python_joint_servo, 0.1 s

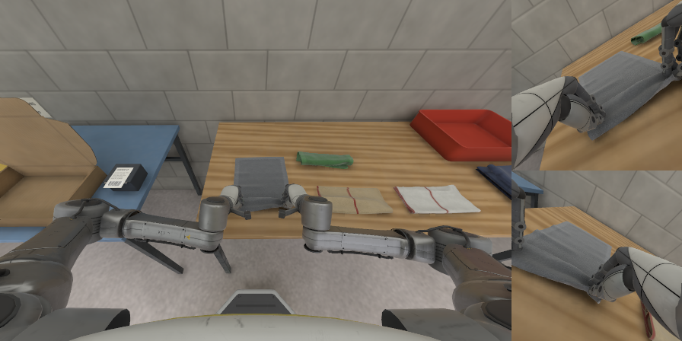R joints 28 48 -73 131 -5 -79 91, 489 -119 37, 13 14 -98, 99 1 14, 0, tips 17 44 135, 26 59 137, 7 58 135, -11 51 132. L joints 41 43 -86 130 -3 -84 102, 483 65 36, 12 -14 -98, -99 2 -12, 0, tips 18 -47 133, 26 -54 136, 6 -47 132, -11 -51 132. Torso joints 748. Base. Head 0 49. Camera 133 0 644, 66 0 -75, 0 -100 0
right.servo_j([0.497, 0.831, -1.269, 2.291, -0.091, -1.378, 1.585])
right.gripper.move(0.000)
right.move_thumb(0.017, 0.044, 0.135)
right.move_index(0.026, 0.059, 0.137)
right.move_middle(0.007, 0.058, 0.135)
right.move_ring(-0.011, 0.051, 0.132)
left.servo_j([0.718, 0.753, -1.503, 2.263, -0.057, -1.467, 1.785])
left.gripper.move(0.000)
left.move_thumb(0.018, -0.047, 0.133)
left.move_index(0.026, -0.054, 0.136)
left.move_middle(0.006, -0.047, 0.132)
left.move_ring(-0.011, -0.051, 0.132)
torso.move(0.748)
base.move(0.000, 0.000, 0.000)
head.move(0.001, 0.848)

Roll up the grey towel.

right.servo_j([0.540, 0.846, -1.252, 2.321, 0.030, -1.405, 1.572])
right.move_thumb(0.022, 0.081, 0.116)
right.move_index(0.020, 0.034, 0.126)
right.move_middle(0.006, 0.049, 0.130)
right.move_ring(-0.011, 0.052, 0.131)
left.servo_j([0.747, 0.766, -1.475, 2.292, 0.044, -1.473, 1.767])
left.move_thumb(0.022, -0.077, 0.117)
left.move_index(0.020, -0.033, 0.126)
left.move_middle(0.005, -0.043, 0.130)
left.move_ring(-0.011, -0.052, 0.131)
torso.move(0.747)
